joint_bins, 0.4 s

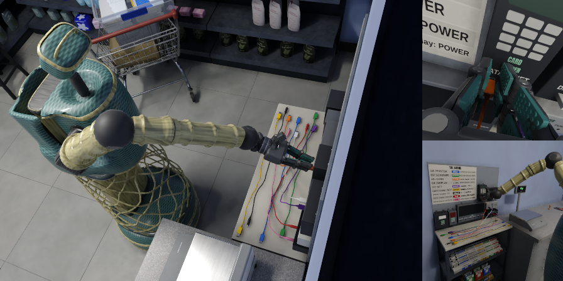R joints 139 5 30 100 41 42 130, 951 -11 297, 95 -1 -32, -1 -100 0, 15. Torso joints 653. Base. Camera 1036 -681 1503, -31 46 -83, 92 35 -15

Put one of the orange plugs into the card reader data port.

126 127 128 125 129 127 127 0 128 128 128 128
